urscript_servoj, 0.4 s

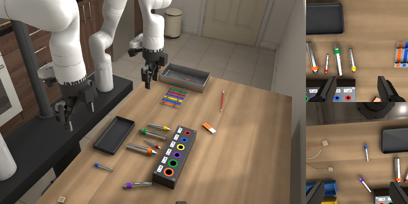R joints -16 11 -42 89 8 82 153, 408 -212 270, 0 0 -100, 0 100 0, 85. L joints 1 26 -41 80 17 81 135, 466 123 227, -1 0 -100, -5 100 0, 58. Camera 839 -600 767, -35 70 -62, 88 47 3
servoj([-0.2769, 0.1946, -0.7354, 1.5581, 0.1319, 1.4394, 2.6754]) # right
rq_move(0) # right
servoj([0.0182, 0.4518, -0.7097, 1.3909, 0.2888, 1.4112, 2.3635]) # left
rq_move(82) # left

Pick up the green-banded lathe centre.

servoj([-0.2781, 0.1946, -0.7351, 1.5582, 0.1310, 1.4390, 2.6767]) # right
servoj([0.1460, 0.6301, -0.6424, 1.3857, 0.3808, 1.2472, 2.2139]) # left
rq_move(130) # left
